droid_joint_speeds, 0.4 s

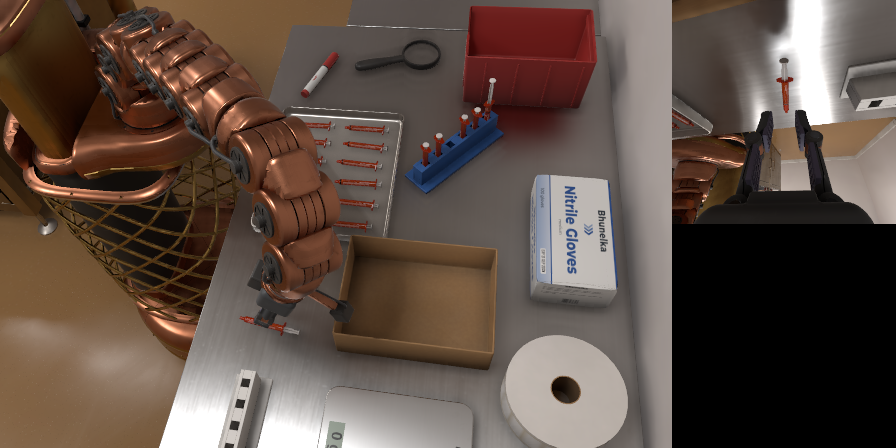R joints 39 22 3 4 -18 39 -41, 433 -476 70, -39 6 -92, -15 -99 0, 28. Torso joints 576. Camera 690 -856 932, -17 53 -83, 98 17 -9

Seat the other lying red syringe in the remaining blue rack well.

[0.01, 0.02, -0.01, -0.01, -0.01, 0.01, -0.03, 0.71, 0.000]
